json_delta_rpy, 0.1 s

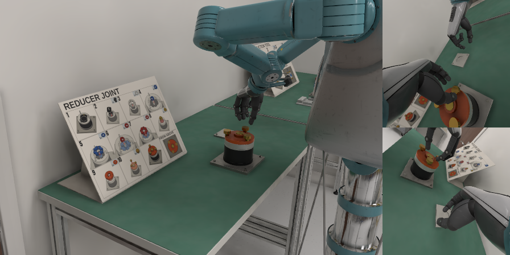R 528 -146 104, 0 0 -100, 25 97 0, 10, tips 16 29 124, 15 65 126, 7 43 74. L 419 21 150, 0 0 -100, -98 22 0, 34, tips 15 -22 125, 23 -72 126, 6 -71 125. Base. Camera -364 1022 589, 68 -64 -36, -68 -73 3

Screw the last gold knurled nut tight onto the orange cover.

{"left": {"position": {"x": -2.6, "y": 10.5, "z": 0.1}, "grip": 0.47, "thumb": {"thumb_x": 0.1, "thumb_y": 5.1, "thumb_z": 0.0}, "index": {"index_x": 0.5, "index_y": -5.0, "index_z": 0.0}, "middle": {"middle_x": 0.0, "middle_y": -5.0, "middle_z": 0.0}}}
